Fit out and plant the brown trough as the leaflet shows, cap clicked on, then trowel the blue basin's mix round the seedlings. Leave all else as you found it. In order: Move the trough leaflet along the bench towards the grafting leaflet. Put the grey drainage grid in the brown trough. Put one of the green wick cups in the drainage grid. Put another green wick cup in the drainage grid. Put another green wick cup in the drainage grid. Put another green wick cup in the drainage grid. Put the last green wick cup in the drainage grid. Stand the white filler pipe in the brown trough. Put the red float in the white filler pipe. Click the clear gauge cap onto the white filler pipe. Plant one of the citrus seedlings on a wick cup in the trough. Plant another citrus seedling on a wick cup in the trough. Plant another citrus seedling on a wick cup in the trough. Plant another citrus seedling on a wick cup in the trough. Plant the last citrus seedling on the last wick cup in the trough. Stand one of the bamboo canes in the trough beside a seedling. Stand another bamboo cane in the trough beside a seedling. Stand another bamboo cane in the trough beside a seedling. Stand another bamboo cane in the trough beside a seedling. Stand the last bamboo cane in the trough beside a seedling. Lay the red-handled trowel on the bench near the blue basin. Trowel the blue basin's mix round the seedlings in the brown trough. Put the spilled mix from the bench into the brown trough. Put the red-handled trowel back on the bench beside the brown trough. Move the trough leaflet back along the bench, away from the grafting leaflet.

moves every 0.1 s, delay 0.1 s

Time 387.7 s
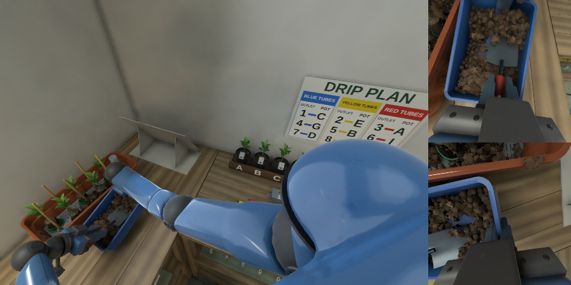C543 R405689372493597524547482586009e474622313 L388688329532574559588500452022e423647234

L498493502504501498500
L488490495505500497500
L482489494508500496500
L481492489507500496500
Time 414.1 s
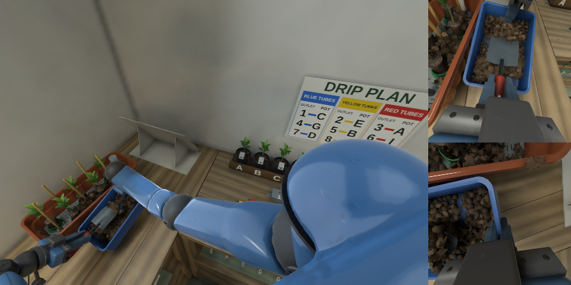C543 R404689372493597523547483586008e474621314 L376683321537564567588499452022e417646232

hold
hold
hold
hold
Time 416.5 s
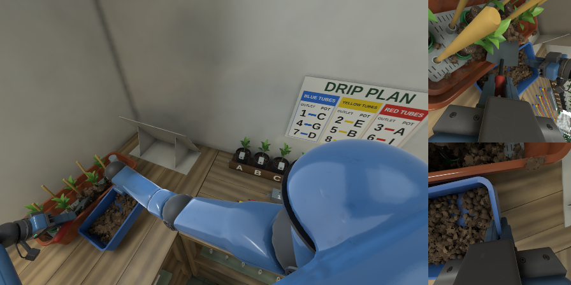C543 R404689372493597523547483586008e474621314 L362671334539569562575438522022e401631246

L505492501498490485500
L505491500500489485500
L504491499501489486500
L504492499501489486500
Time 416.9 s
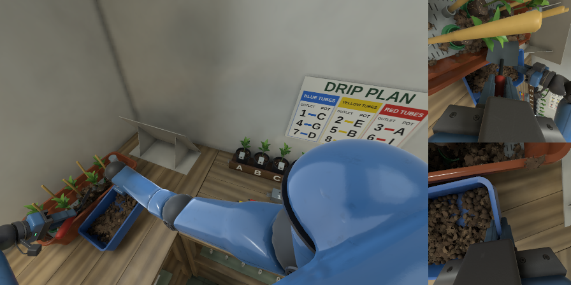C543 R404689372493597523547483586008e474621314 L363668334543561567554423535022e400631245

L505491499502489486500
L505491499502489485500
L504492499502489485500
L503494498502490485500
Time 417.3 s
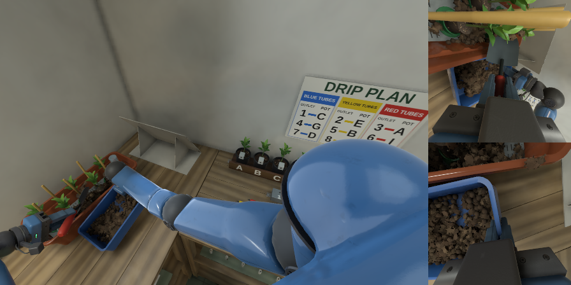C543 R404689372493597523547483586008e474621314 L365665335543549575529413540022e403635242

L503495498503490485500
L504496499503491485500
L504497499504491484500
L503498498504491484500
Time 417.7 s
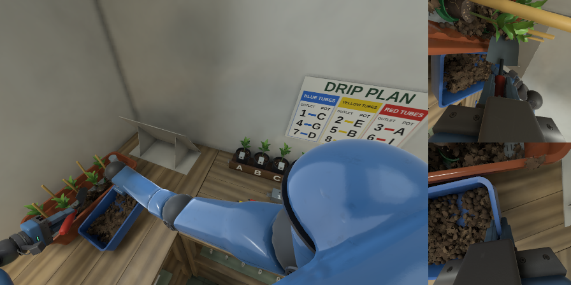C543 R404689372493597523547483586008e474621314 L366663334542536583502408539022e406638238

L502498498504492484500
L502498498504492484500
L502498498504493485500
L502499499503496491500
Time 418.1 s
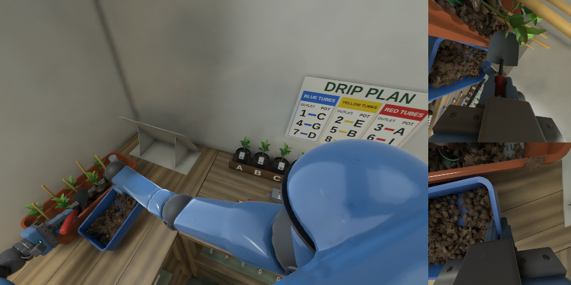C543 R404689372493597523547483586008e474621314 L367663334538521590474409532022e409641235

hold
hold
L501498499500500500500
hold
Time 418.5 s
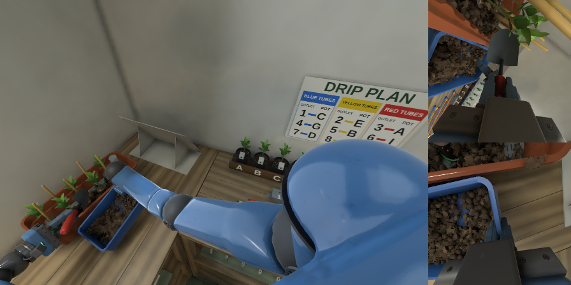C543 R404689372493597523547483586008e474621314 L367663334537518591468410530022e410642234

hold
hold
hold
hold
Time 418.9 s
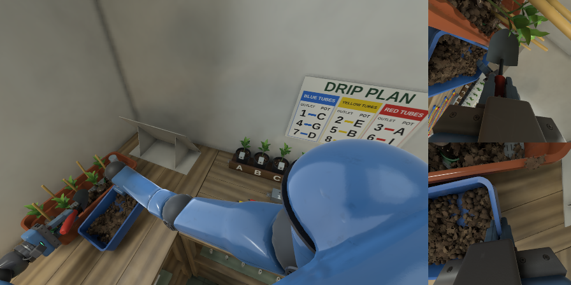C543 R404689372493597523547483586008e474621314 L367663334537518591468410530022e411642234

hold
hold
hold
hold
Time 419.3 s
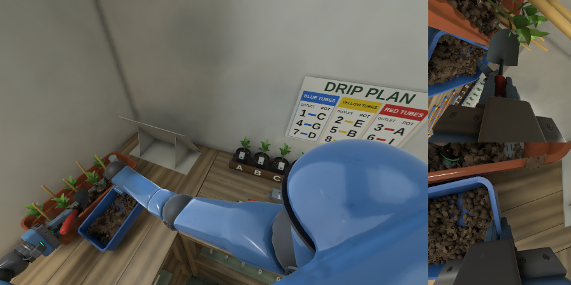C543 R404689372493597523547483586008e474621314 L367663334537518591468410530022e411642234

hold
hold
hold
hold
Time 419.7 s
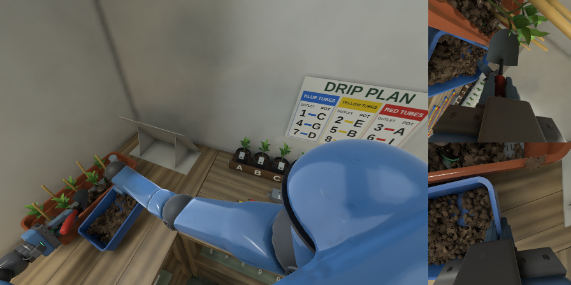C543 R404689372493597523547483586008e474621314 L367663334537518591468410530022e411642234

hold
hold
R495497489 L502491487500505506500
R490497479 L503484475500509511500
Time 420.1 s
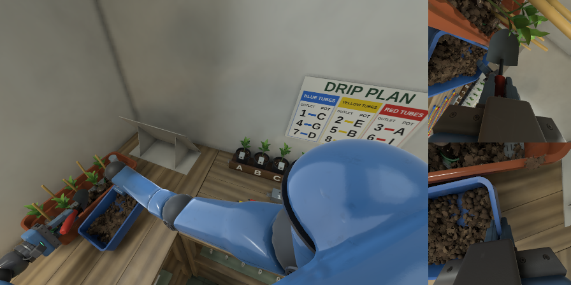C543 R404689372493597523548483586008e474621314 L367663333537518591469410531022e411642234

R487498474 L501485473500511513500
R487497475 L499490477501513513500
R488497476 L498493481501513514500
R488498477 L498495484501512514500
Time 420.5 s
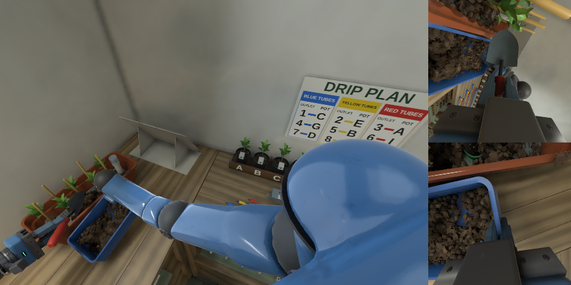C543 R398689361493597523547483586008e472622309 L367657323548526584494406533021e408642232

R488499477 L498496484502512514500
R488498477 L497497484502512514500
R488497476499500501500 L497498484502512514500
R487497476 L498499484503511514500
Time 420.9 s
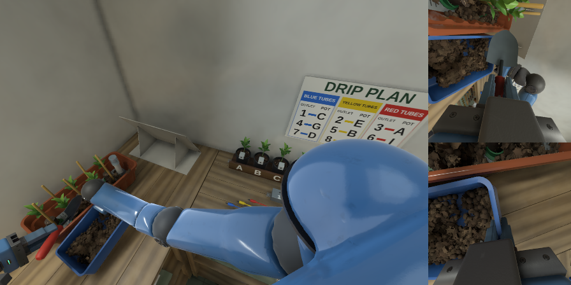C543 R393689351493597523548483586008e469622304 L366656315556536575521407529021e403639232

R487497475 L498501484504510514500
R489497478 L497502485504510514500
R494498486 L497503486504510514500
L498504487504510515500
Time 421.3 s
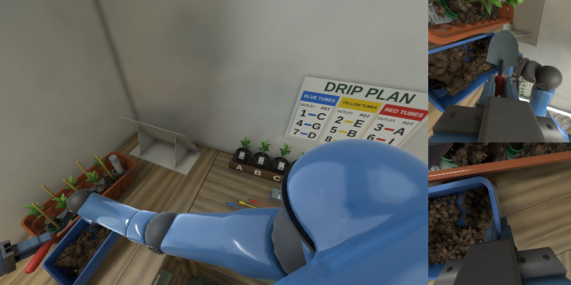C543 R388689342493597524548482586008e466621300 L364657309559544568545412518021e401638232

L498505487504510515500
L498505487504509515500
L498506487505508515500
R500498499 L498507487505508515500
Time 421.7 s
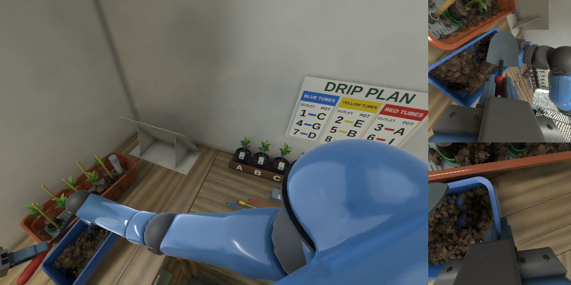C543 R387689341493597524548482586008e466620299 L363660303557553563566425505021e401638231

L498507487505508516500
L498507487504508516500
L498508486504508516500
L498509485504508516500
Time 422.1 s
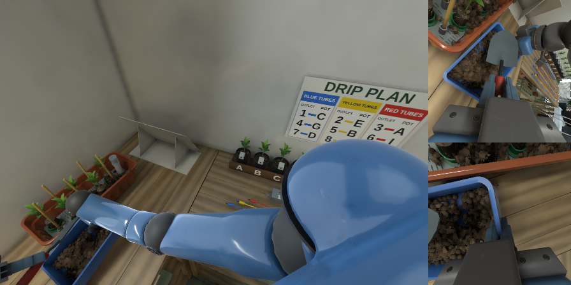C543 R387689341493597524548482586008e466620299 L362664297550562560582443490021e403640229

L498511484503507516500
L498512483502508515500
L497514480501509515500
L497516477499510515500
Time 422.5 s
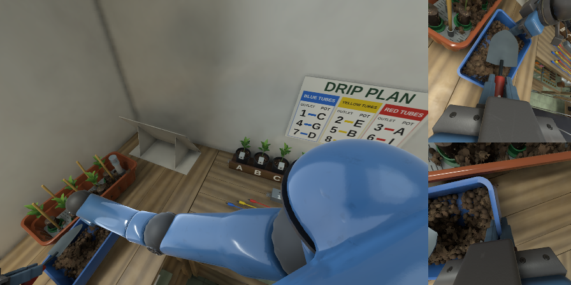C543 R387689341493597524548482586008e466620299 L360669290542571557591465477021e407643225

L497519473497511514500
L497521471496512513500
L501522477495512511500
L505523486496511509500
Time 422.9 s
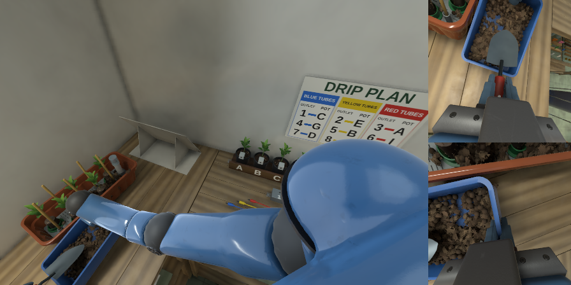C543 R387689341493597524548482586008e466620299 L359679278535581547591483462021e411645222

L511517504500508509500
L516511520503504509500
L518507529505502507500
L519506530507502504500
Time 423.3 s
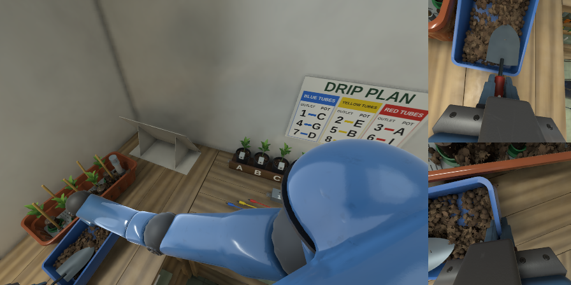C543 R388689341493597524547482586008e466620299 L364686282528585545588496453021e418648222

L519505531509501499500
L518504531510500496500
L517502531509500496500
L516500529507500496500
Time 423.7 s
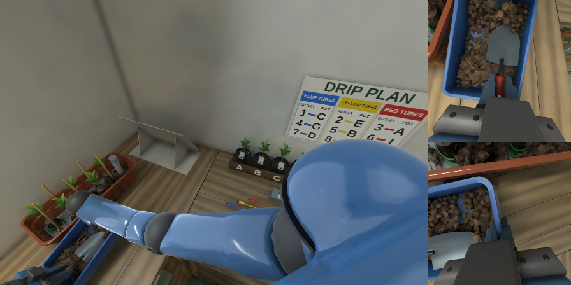C543 R387689342493597524547482586008e466620299 L371688296530577556588500452021e422649222

L507496515504500497500
L496492502504500498500
L487489496506501497500
L481489493507501497500
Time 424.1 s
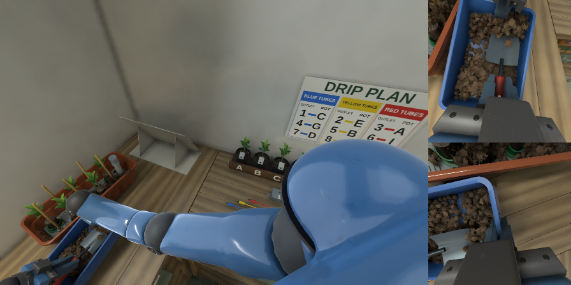C543 R387689342493597524548482586008e466620299 L372687301533572560588500452021e421649223

L478492488506500497500
L478494482505500498500
L480495478503500499500
L483496478
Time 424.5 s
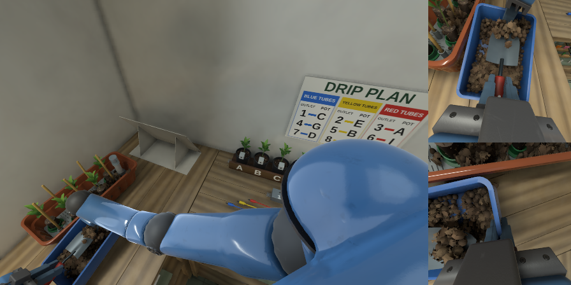C543 R387689341493597524548482586008e466620299 L363684295536565566587500451021e415647223

L490498486
L497499495
L500499499500500500500
hold
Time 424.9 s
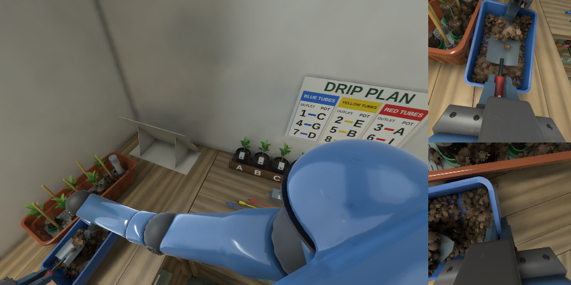C543 R387689341493597524548482586008e466620300 L359684291536565566587500452021e412646222

hold
hold
hold
hold
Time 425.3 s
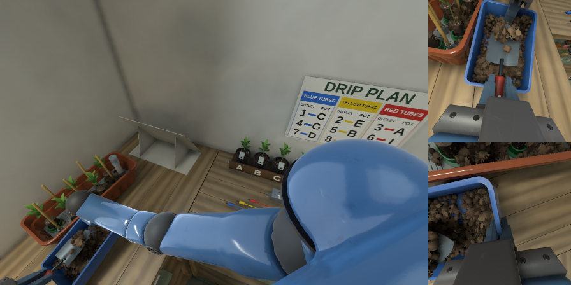C543 R387689341493597524548482586008e466620299 L359684290537565566588500452021e412646222

hold
hold
hold
hold
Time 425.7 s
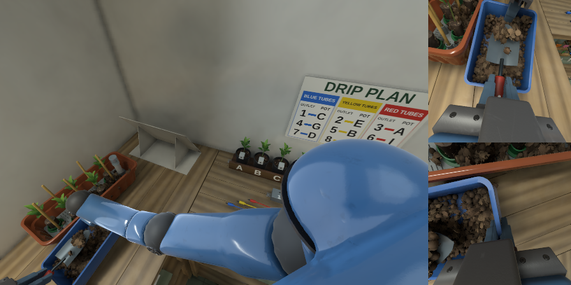C543 R387689341493597524548482586008e466620299 L359684290537565566588500452021e412646222

hold
hold
hold
hold
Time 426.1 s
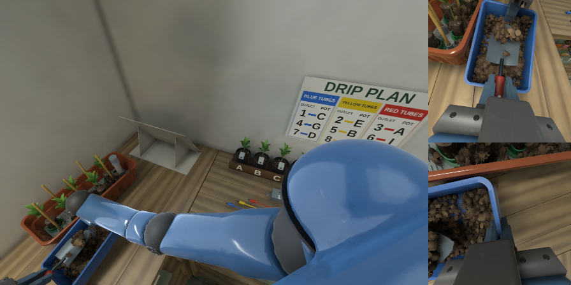C543 R387689341493597524548482586008e466620299 L359684290537565566588500452021e412646222

L498488496494499503500
L495478494488498507500
L491477499490493507500
L488482506495487505500
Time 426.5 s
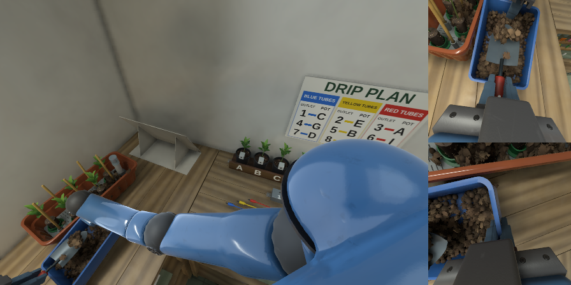C543 R387689341493597524547482586008e466620299 L357678289530575560589501454021e412646223

L483488513496484502500
L480492518496485498500
L478497520494489493500
L479500521493493488500
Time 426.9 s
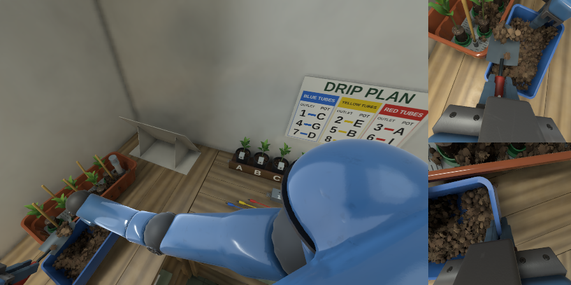C543 R387689341493597524548482586008e465620300 L349674296517579559597498475021e410645226

L483500519492494486500
L489498514491494486500
L496495509491494487500
L501493505491493487500
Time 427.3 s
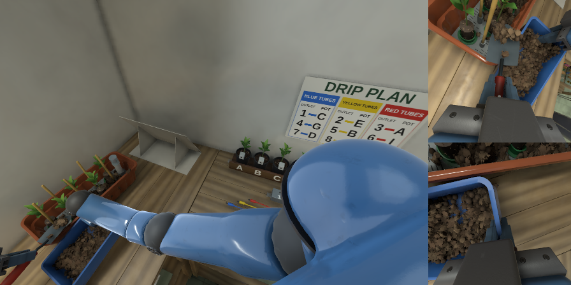C543 R388689341493597524547482586008e466620299 L342674303529582550596474486021e397634235

L503493503490493487500
L503492503490493487500
L503492504491492488500
L503493504491492488500
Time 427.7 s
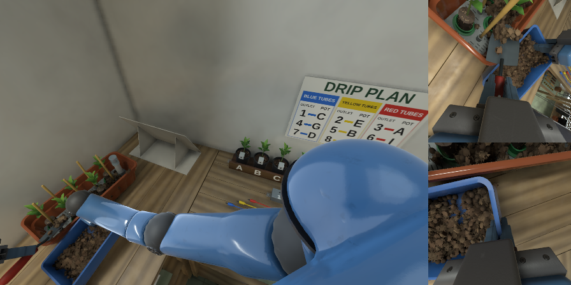C543 R387689341493597524547482586008e466620300 L343671305541581541589455502021e389625241

L504492503491492487500
R502499499497500502500 L504491502492492487500
R508505497492500505500 L503492501494491487500
R514511496487500508500 L503492501495490486500
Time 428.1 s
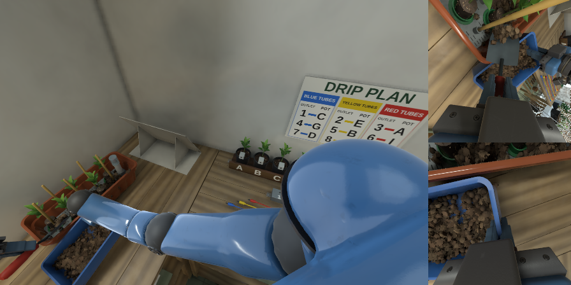C543 R388690341492597521548485587008e466621300 L344668307552577537577439520021e384617245

R517512495485500509500 L504491500495490486500
R518509495484500510500 L504491500496490487500
R518506495484500509500 L503492500497489487500
R517502495484500509500 L503491499498488487500
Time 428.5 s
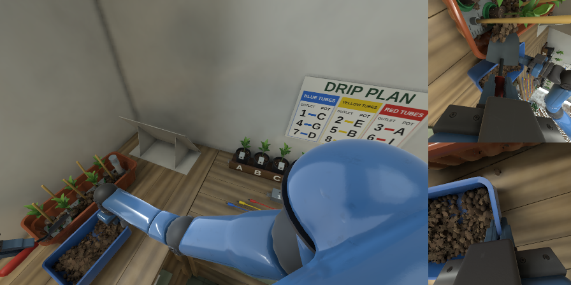C543 R395695339479598500548510587008e477631302 L346665307561568541558427536021e379610245

R516497494484500509500 L503492498498488487500
R516495494483500509500 L503493498498489486500
R513493496483500509500 L503492499499489486500
R511493499484501509500 L503493499499489487500
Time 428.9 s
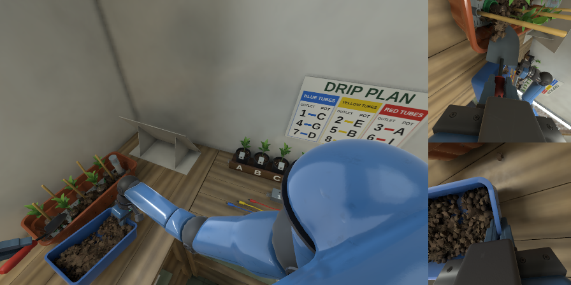C543 R402695337467592478544536582008e487637305 L346662307566556550534419547021e378609243

R507493501484501509500 L503495499500489486500
R505493501484500509500 L503496498501489486500
R503493502484500509500 L503497498501489486500
R502494502484500509500 L503497498501489486500
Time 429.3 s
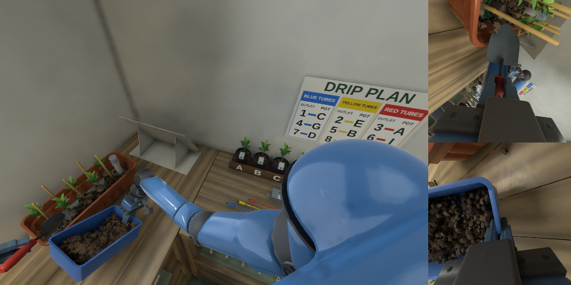C543 R405693338455579459538559571008e491637309 L347661306567542561507414551021e378614239

R502494502484500509500 L503497498502489486500
R502494502484500509500 L503497498503489486500
R502494502484500509500 L503497498503490486500
R501496500485500508500 L503498497502491486500
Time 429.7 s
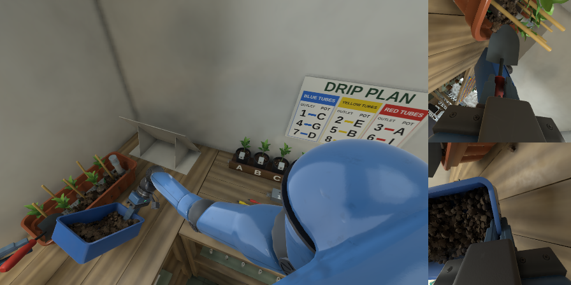C543 R405691339446561442529578555008e491633316 L348660306563526573480414548021e382621234

R494508486490500505500 L501498498501494492500
R488517476e485487499 L500499499501498498500
R498502494e497497498
R510483517e509503502
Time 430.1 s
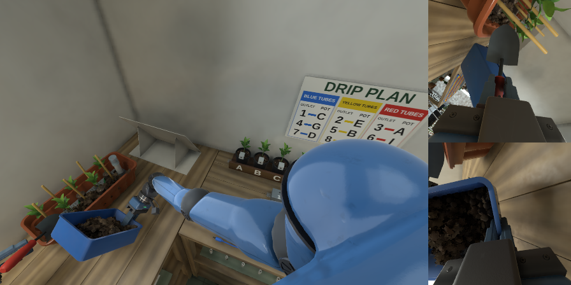C543 R402695333443551436525585546008e485626321 L349660305560519578468416544021e385625232

R504494504e502500500 L502499500500500500500
R493512483e491494496
R499501495e498498497
R510482519501500500500e511505501 L499499498
